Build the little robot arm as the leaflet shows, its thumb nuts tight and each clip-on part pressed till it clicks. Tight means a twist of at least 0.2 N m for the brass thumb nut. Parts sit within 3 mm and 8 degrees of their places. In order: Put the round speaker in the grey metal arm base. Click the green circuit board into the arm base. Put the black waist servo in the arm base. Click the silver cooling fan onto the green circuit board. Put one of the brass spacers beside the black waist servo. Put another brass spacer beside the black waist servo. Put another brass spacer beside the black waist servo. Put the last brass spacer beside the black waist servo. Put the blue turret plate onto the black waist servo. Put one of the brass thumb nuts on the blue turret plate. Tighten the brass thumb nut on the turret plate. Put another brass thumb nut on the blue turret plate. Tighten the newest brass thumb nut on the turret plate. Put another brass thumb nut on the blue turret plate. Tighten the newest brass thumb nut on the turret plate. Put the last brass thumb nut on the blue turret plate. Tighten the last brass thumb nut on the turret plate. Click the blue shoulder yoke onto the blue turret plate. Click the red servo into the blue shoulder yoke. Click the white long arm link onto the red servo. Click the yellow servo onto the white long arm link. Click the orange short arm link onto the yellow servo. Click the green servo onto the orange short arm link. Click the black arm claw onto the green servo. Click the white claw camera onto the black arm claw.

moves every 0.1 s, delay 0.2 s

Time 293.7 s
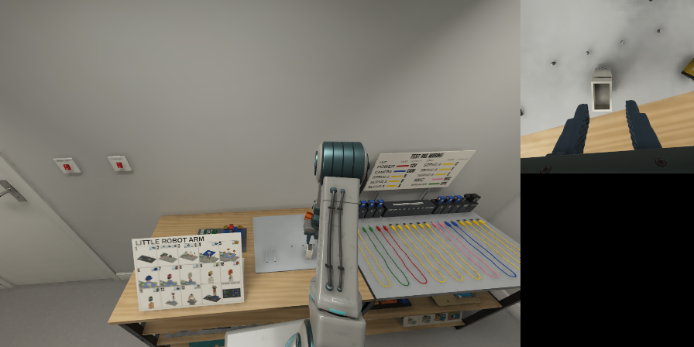C535 R561684375500600501599500488039e543549333

R498509500500503500500
R496519501500505500500
R495526501500505500500
R496526501500504500500
R498520500
R500513500500501500500
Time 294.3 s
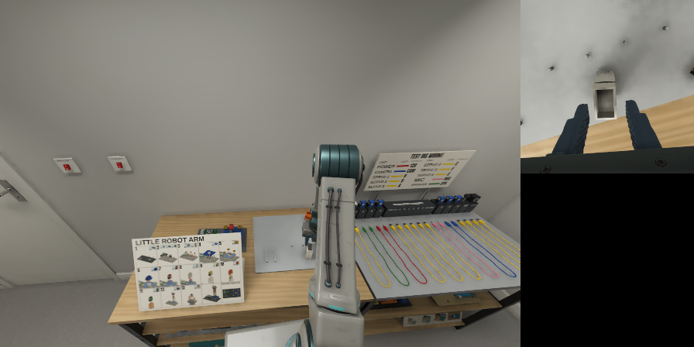C535 R560690375500600501599500483039e543554337

R500506500
hold
hold
R500499500500500500461
hold
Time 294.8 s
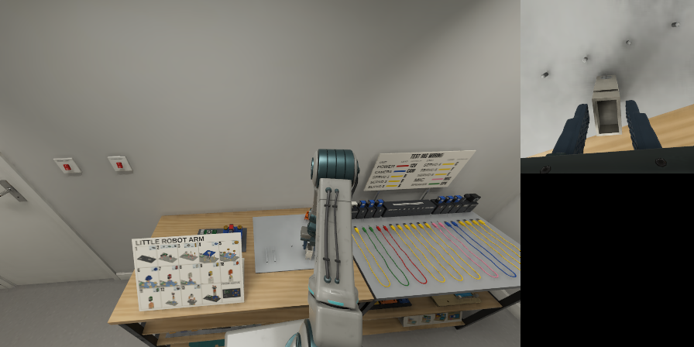C535 R559696375500600501598500481039e544558341

hold
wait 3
R500490500
R497480501
R487469503500499500500
R475466506500498500500
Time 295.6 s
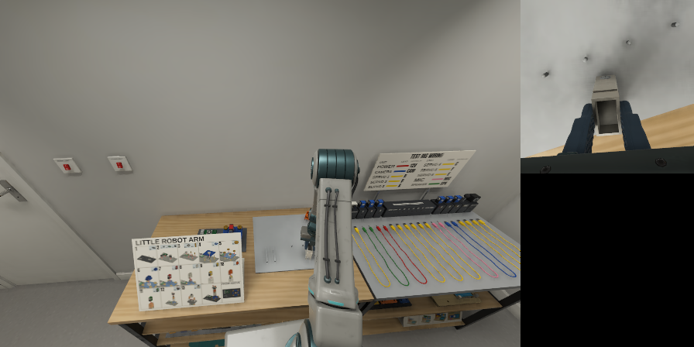C535 R559695375500600501598500481026e544557340

R461471509500497500500e465483485
R450479511500497500500e461490490
R444485513499497500500e462494493
R443486514499496500500
R443486514500496500500
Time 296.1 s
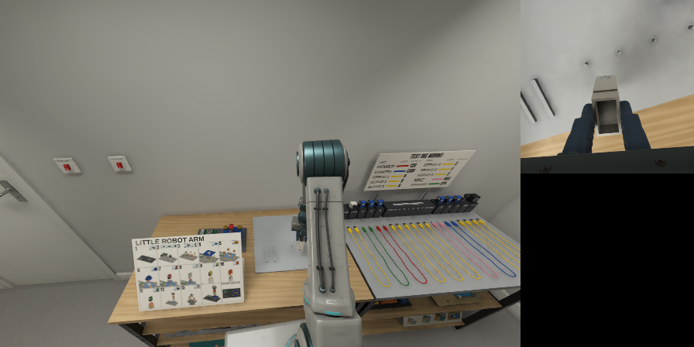C535 R544681379500600501599501484026e531548333

R443486513500496500500
R443486513500496501500
R444486513500496501500
R444486513500496500500
R443486513500496500500
